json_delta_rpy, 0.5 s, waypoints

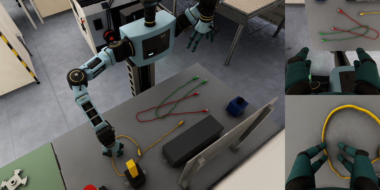R 439 -507 17, -1 0 -100, 54 84 0, 26, tips 19 -22 131, 19 21 131, -19 21 131, -19 -21 131. L 318 143 366, 0 0 -100, 0 -100 0, 112, tips 19 66 131, 19 -66 131, -19 -66 131, -19 66 131. Base. Camera 846 -512 966, -54 28 -79, 53 84 -6

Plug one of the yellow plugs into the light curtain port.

{"right": {"position": {"x": 10.0, "y": 67.8, "z": 36.9}, "rotation": {"roll": 0.2, "pitch": -0.4, "yaw": 18.7}, "thumb": {"thumb_x": 0.2, "thumb_y": -0.1, "thumb_z": 0.9}, "index": {"index_x": 0.0, "index_y": 0.8, "index_z": -0.3}, "middle": {"middle_x": 0.0, "middle_y": 0.3, "middle_z": 0.1}, "ring": {"ring_x": 0.0, "ring_y": -0.8, "ring_z": -0.3}}, "left": {"position": {"x": 0.2, "y": -1.1, "z": 0.1}}, "base": {"forward": -0.1, "left": 0.0, "turn_left": 0.0}}
